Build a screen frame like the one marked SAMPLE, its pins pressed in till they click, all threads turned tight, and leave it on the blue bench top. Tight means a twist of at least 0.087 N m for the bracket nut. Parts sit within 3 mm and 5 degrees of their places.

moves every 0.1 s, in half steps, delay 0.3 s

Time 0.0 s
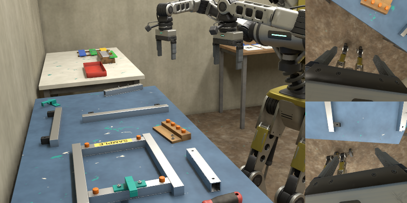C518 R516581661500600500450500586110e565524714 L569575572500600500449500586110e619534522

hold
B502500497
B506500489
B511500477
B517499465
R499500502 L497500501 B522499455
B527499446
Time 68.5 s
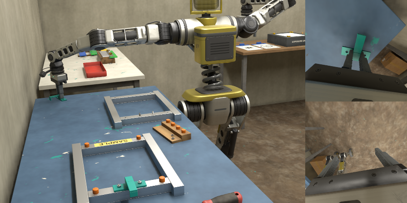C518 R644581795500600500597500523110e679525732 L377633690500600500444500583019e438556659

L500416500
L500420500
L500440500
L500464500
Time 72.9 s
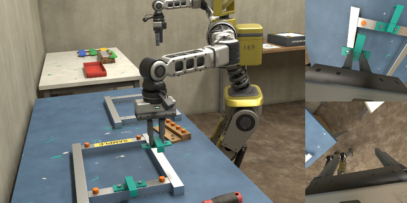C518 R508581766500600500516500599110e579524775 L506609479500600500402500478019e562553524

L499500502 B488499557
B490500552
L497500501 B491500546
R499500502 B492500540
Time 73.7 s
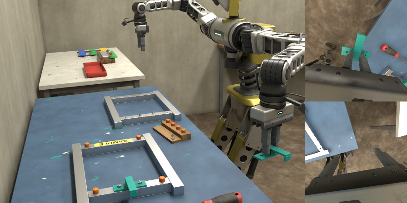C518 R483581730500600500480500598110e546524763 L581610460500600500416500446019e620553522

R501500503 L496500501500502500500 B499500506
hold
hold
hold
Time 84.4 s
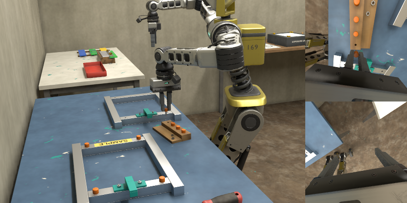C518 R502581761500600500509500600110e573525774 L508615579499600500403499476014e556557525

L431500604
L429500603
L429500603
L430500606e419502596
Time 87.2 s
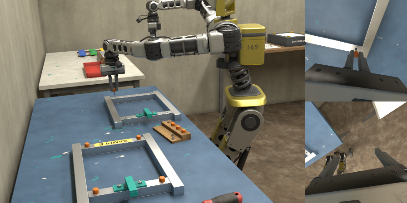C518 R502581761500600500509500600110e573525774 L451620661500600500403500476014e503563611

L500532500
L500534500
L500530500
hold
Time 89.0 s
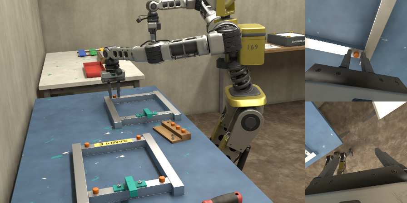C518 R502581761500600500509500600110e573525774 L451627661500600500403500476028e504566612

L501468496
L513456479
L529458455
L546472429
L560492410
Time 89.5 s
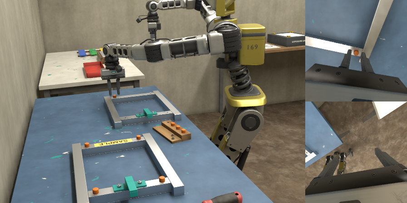C518 R502581761500600500509500600110e573525774 L452621659500600500403500476028e502563608

L568502398
L570502394
L572502393
L572502393
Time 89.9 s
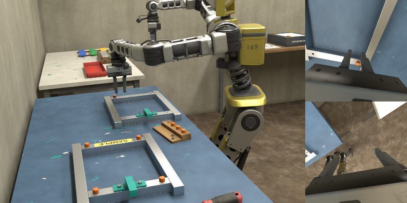C518 R502581761500600500509500600110e573525774 L464618642499600500403500476028e503563581

L572502395
L570502394
L570502394
L572502393
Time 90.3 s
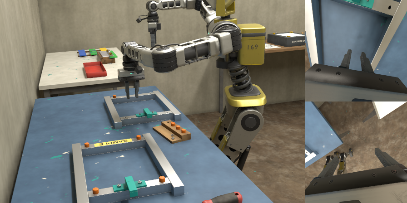C518 R502581761500600500509500600110e573525774 L477618622499600500403499476028e510564562

L572502393
L572502395
L570502394
L570500394
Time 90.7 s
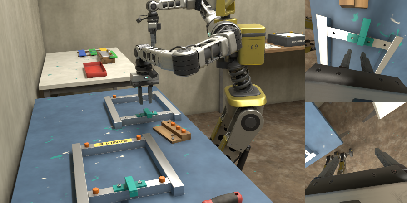C518 R502581761500600500509500600110e573525774 L494618597499600501403500476028e533562536

L566500399
L562500406
L548500429
L531500455
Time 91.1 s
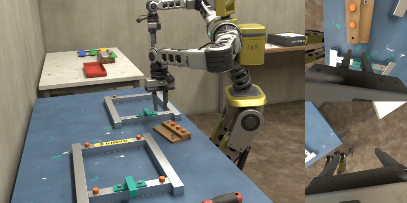C518 R502581761500600500509500600110e573525774 L509618575500600501403500476028e560556524

L513500479
hold
L501502498
hold
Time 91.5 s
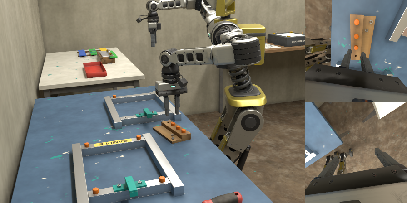C518 R502581761500600500509500600110e573525774 L516618564500600501403500476028e574552522

L500500500
hold
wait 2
L500510500
L500522500
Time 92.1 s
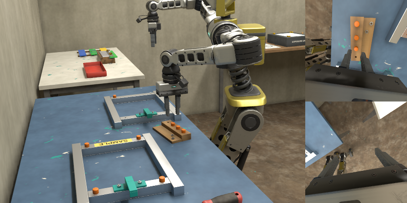C518 R502581761500600500509500600110e573525774 L516618564500600500403500476028e574552522

L500536500
L500542500
L500538500
L500528500
L500514500
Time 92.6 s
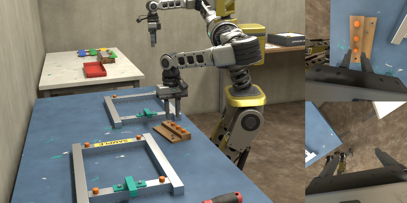C518 R502581761500600500509500600110e573525774 L516624564500600500403500476028e572553522

hold
hold
L500500500500500500472
hold
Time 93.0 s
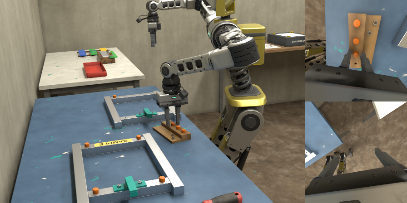C518 R502581761500600500509500600110e573525774 L516629564500600500403500476028e571553522

hold
hold
hold
hold
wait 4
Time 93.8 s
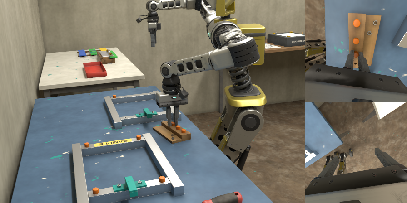C518 R502581761500600500509500600110e573525774 L516628564500600500403500476014e571553522

L500482500
L499462502
L498440514
L494430532
L487446565
L481472597
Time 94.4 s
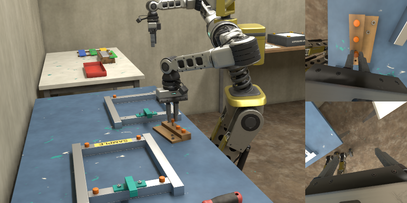C518 R502581761500600500509500600110e573525774 L516623564500600500403500476014e572553522

L477492619e374528527
L475498624e363524546
L474500626
L477502625
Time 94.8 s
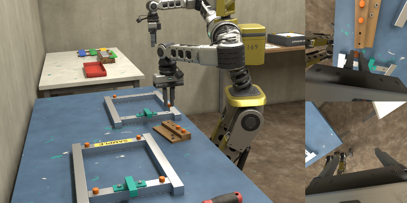C518 R502581761500600500509500600110e573525774 L513613580500600500403500476014e561556523

L476500627
L476500627
L476500627e406508610
L476500627
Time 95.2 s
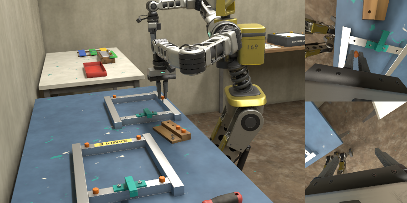C518 R502581761500600500509500600110e573525774 L508614607501600500403500476014e532561536

L476500627
L476500627
L477500625
L477500623
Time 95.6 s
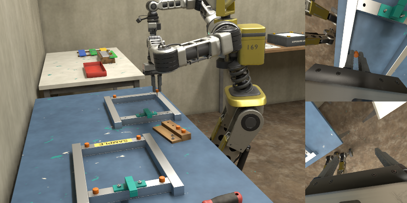C518 R502581761500600500509500600110e573525774 L502614637501600500403500476014e508564566

L479500613
L480504596
L486514563
L493522529
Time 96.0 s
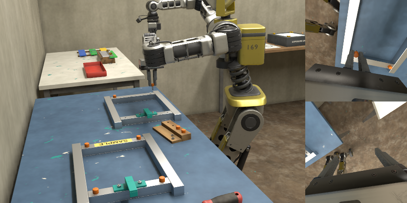C518 R502581761500600500509500600110e573525774 L497614663501600500403501476014e502564591

L498518508
hold
hold
hold
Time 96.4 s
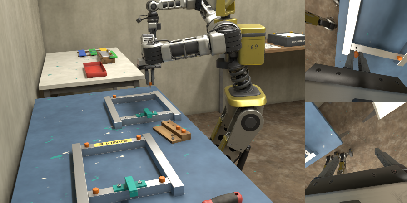C518 R502581761500600500509500600110e573525774 L495617672500600500403500476014e502565600

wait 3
L498514499
L498526499
L498530499
L498526499
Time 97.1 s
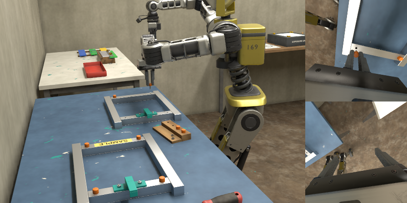C518 R502581761500600500509500600110e573525774 L495617672500600500403500476014e502565600

L500528500
L500532500
L500532500
L500532500
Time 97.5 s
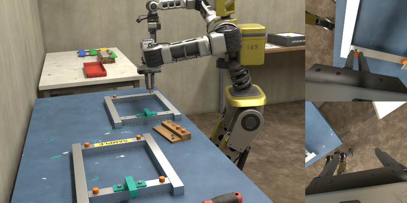C518 R502581761500600500509500600110e573525774 L495623672500600500403500476014e502569600

L500530500
L500522500
L500510500
L500502500
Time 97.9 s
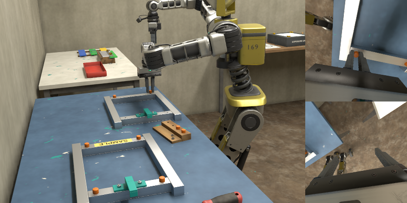C518 R502581760500600500509500600110e573525774 L495627672500600500403500476014e503570600

L500500500
hold
hold
hold
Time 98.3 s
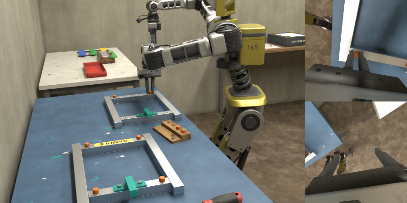C518 R502581761500600500509500600110e573525774 L495627672500600500403500476014e503570600

hold
L500500500500500500514
hold
hold
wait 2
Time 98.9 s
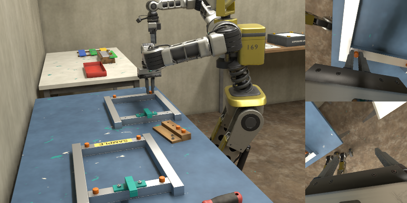C518 R502581761500600500509500600110e573525774 L495627672500600500403500476028e503570600

hold
L500484500
L502466494
L505456472
L511458445
L517474413
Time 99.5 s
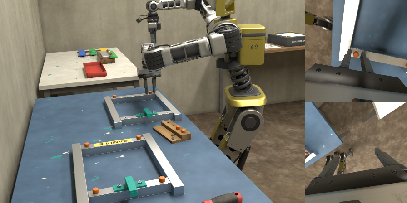C518 R502581761500600500509500600110e573525774 L495625672500600500403500476028e502568599

L523492388
L527500376
L528500374
L528500374
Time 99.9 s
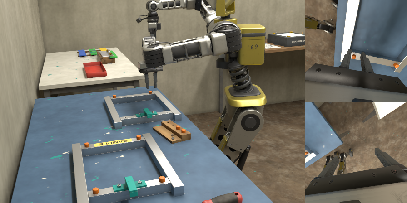C518 R502581761500600500509500600110e573525774 L498618658500600500403500476028e503566582

L528502374
L528502374
L528502374
L528502374
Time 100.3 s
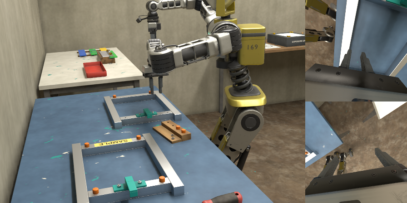C518 R502581761500600500509500600110e573525774 L503618634500600501403500476028e510566562

L528502374
L526500374
L526500374
L528500373498500499500
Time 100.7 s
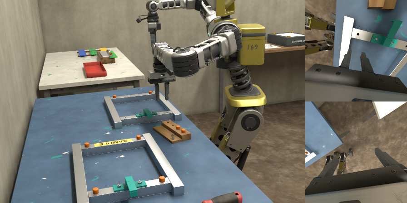C518 R502581761500600500509500600110e573525774 L509618608500600501403500476028e530563538

L528500374
L526500380
L523500390e602478495
L518500418e575486501
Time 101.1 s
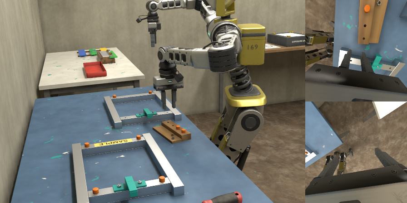C518 R502581761500600500509500600110e573525774 L516618577500600501403500476028e566555522

L510500449
L506500475
hold
hold
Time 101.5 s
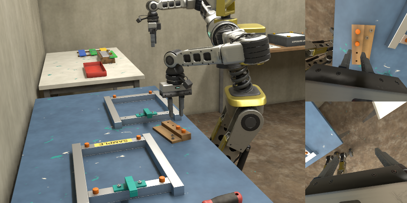C518 R502581761500600500509500600110e573525774 L520618557500600500403500476028e583551522

hold
hold
L500510500
L500522500
L501536498
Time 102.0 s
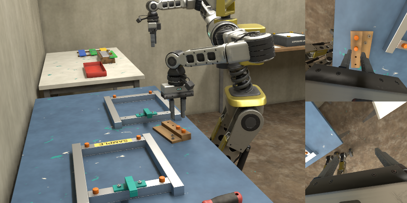C518 R502581761500600500509500600110e573525774 L521618555500600500403500476028e584550522

L501544498
L500538500
L500526500
L500514500
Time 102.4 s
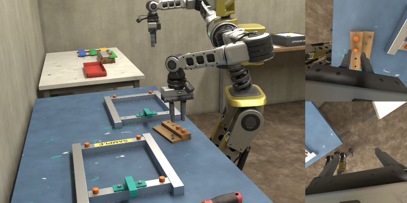C518 R502581761500600500509500600110e573525774 L521624555500600500403500476028e582550522

hold
hold
L500498500500500500472
hold
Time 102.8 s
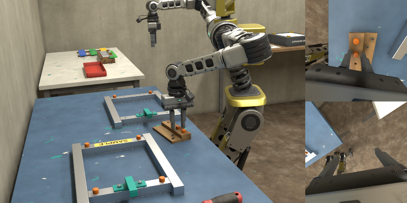C518 R502581761500600500509500600110e573525774 L521629555500600500403500476028e581551522

L500500500
hold
hold
hold
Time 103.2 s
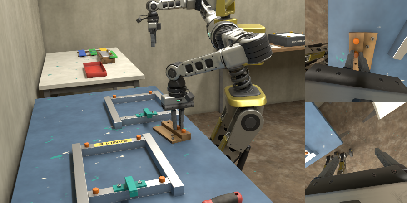C518 R502581761500600500509500600110e573525774 L521628555500600500403500476014e581551522

L500484500
L500466500
L497442503
L487428513
L468444536
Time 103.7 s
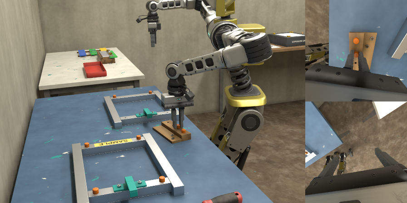C518 R502581761500600500509500600110e573525774 L521625555500600500403500476014e582550522

L449472561
L443490587
L449498606
L475500616
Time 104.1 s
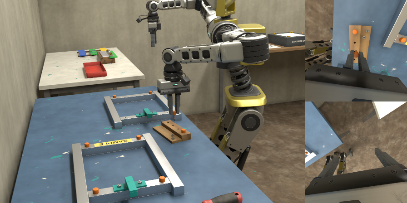C518 R502581761500600500509500600110e573525774 L516614560500600500403500476014e579551522

L500500618e398514530
L520502607e413510535
L526504588
L522516555
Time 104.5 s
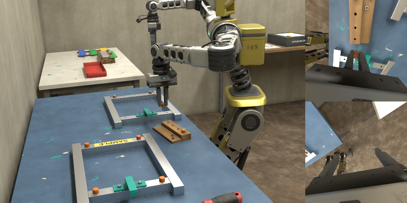C518 R502581761500600500509500600110e573525774 L508613583500600500403500476014e555557525

L510522526
L504516508
hold
hold
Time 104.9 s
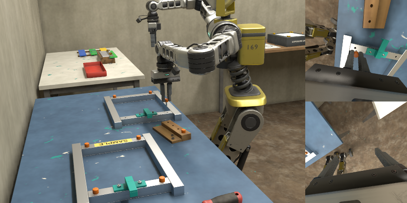C518 R502581761500600500509500600110e573525774 L512616598500600500403500476014e540560531

L500500500
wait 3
L498514499
L498526499
L500528500
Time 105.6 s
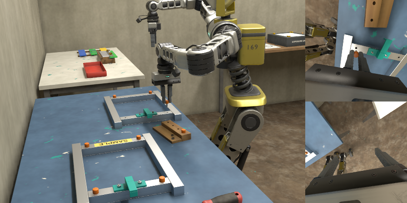C518 R502581761500600500509500600110e573525774 L512617599500600500403500476014e539561532

L501526498
L500528500
L500532500
L500532500
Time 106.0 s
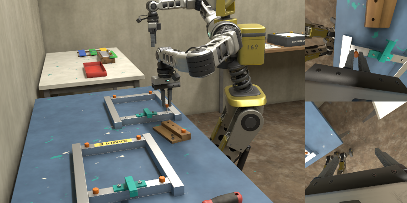C518 R502581761500600500509500600110e573525774 L512622599500600500403500476014e539562532

L500530500
L500524500
L500518500
L500510500
